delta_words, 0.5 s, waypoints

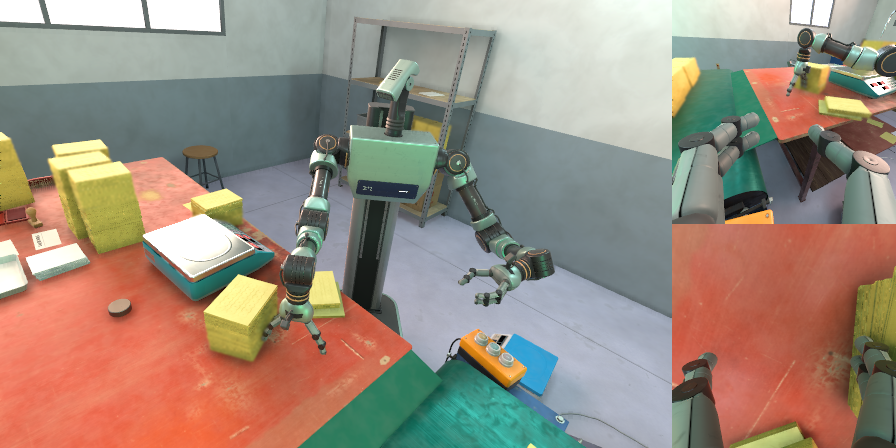R -47 778 688, -2 100 -9, -96 1 26, 126, tips 0 -82 141, 12 82 142, -12 81 142. L 440 634 788, -92 24 -33, -34 0 94, 54, tips 0 36 146, 12 -35 146, -12 -35 147. Camera 1591, 4 50 87, 100 -9 0

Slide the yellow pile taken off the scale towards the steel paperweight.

R up 2 near 1 cw 1t500508503i500491504m500492503 L right 0 close 1t500500500i500500500m500500500
